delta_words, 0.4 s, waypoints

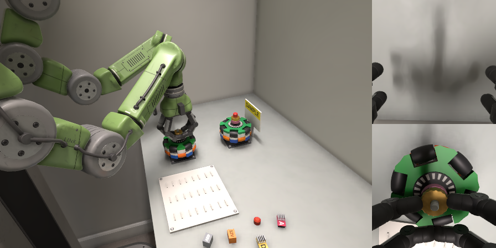R -63 429 644, 0 100 0, 91 0 42, 21, tips 17 -18 131, 18 20 131, -18 5 129, -18 -5 129. L -110 438 880, 0 100 0, -97 0 -24, 113, tips 18 65 147, 18 -65 147, -18 -65 147, -18 65 146. Base. Camera 513, -5 51 86, 99 10 0

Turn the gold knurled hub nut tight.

R right 2 up 5 near 3 ccw 1 open 4t500497500i500502500m500501500r500499500 L right 0 open 1t500500500i500500500m500500500r500501500 B500500500
